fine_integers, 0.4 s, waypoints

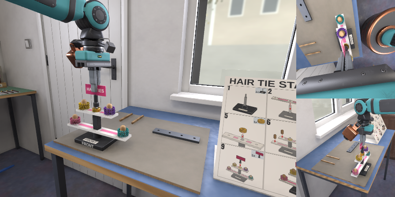R 544 -177 967, 0 0 -100, -100 6 0, 2. Camera 124 -531 1059, 91 35 -23, 36 -93 3
54444,-17668,96667,-21497,22875,-36,175

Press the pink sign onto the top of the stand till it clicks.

54443,-17641,95670,-21498,22874,-7,0
